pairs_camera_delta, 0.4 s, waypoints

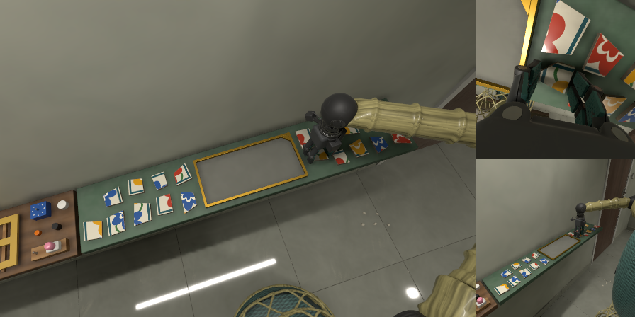R 261 -23 908, 4 42 91, 93 -35 11, 60. Base. Camera 856, -4 -41 -91

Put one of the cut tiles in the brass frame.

position x=+0 y=+4 z=+6 rotation rx=+0.3 ry=-0.1 rz=+0.0 grip=-1 | base forward=+0 left=+0 turn_left=+0.0
